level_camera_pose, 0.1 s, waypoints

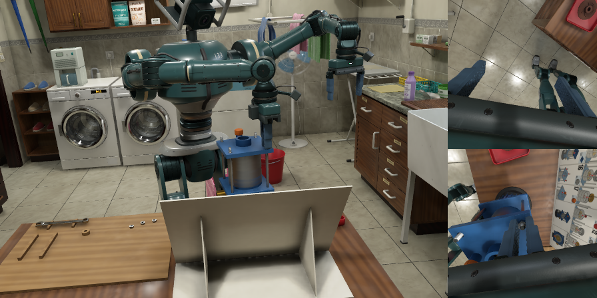R 98 359 1068, 1 100 1, 23 0 -97, 12. L 397 295 1357, 0 100 0, -91 0 -41, 110. Base. Camera 1463, -2 33 95, 100 6 0
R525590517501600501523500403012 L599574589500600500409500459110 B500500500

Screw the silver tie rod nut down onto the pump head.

R524590517501600501533500406022
